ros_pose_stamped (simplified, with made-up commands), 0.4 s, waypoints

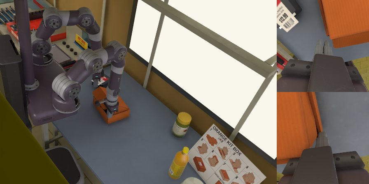R 368 -110 84, 2 0 -100, 2 -100 0, 0. L 372 115 158, 1 0 -100, -41 -91 0, 7. Base. Camera -300 -1108 1358, 49 58 -65, 84 -52 17
right_pose: {position: {x: 0.3682, y: -0.1101, z: 0.0839}, orientation: {x: -1.000, y: -0.011, z: -0.009, w: 0.002}}
right_gripper: {position: 0.0000}
left_pose: {position: {x: 0.3724, y: 0.1148, z: 0.1576}, orientation: {x: -0.978, y: 0.208, z: -0.005, w: 0.000}}
left_gripper: {position: 0.0068}
base: {forward: 0.0000, left: 0.0000, turn_left: 0.000}

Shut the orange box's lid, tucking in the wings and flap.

right_pose: {position: {x: 0.3688, y: -0.1102, z: 0.0773}, orientation: {x: -1.000, y: -0.009, z: -0.004, w: 0.001}}
left_pose: {position: {x: 0.3717, y: 0.1088, z: 0.1908}, orientation: {x: -0.935, y: 0.354, z: -0.003, w: 0.000}}
left_gripper: {position: 0.0174}
base: {forward: -0.0001, left: 0.0000, turn_left: 0.000}
